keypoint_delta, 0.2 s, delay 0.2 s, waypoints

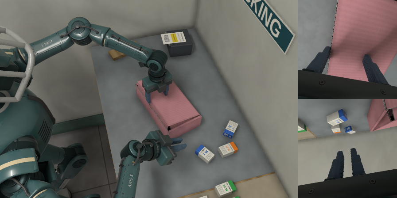R 103 913 499, 76 50 42, -49 1 87, 16. L 25 970 753, 1 100 0, 88 -1 48, 70. Base. Camera 1821, -1 80 61, 100 1 0

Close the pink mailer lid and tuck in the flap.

R500501500500499500500499500 L484521492495500498503499502 B501500500
